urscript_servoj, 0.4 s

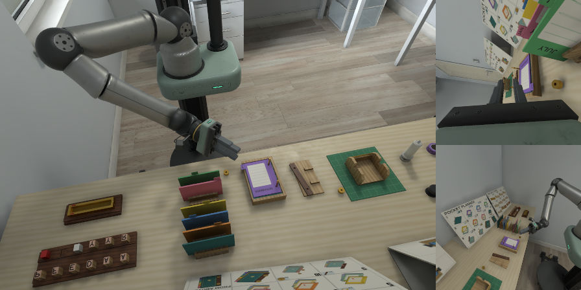R joints -128 -70 -142 140 -62 -55 -144, 460 118 97, 68 72 -13, 15 -30 -94, 20. Torso joints 532. Base. Camera 911 45 717, -62 4 -78, 15 99 -8
servoj([-2.2363, -1.2258, -2.4726, 2.4439, -1.0811, -0.9682, -2.5166])
rq_move(209)
set_torso([0.532])
set_base([0.000, 0.000, 0.0000])

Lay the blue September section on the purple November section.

servoj([-2.0560, -1.0516, -2.2696, 2.2798, -1.6996, -0.6652, -2.1471])
set_base([0.000, 0.000, -0.0001])
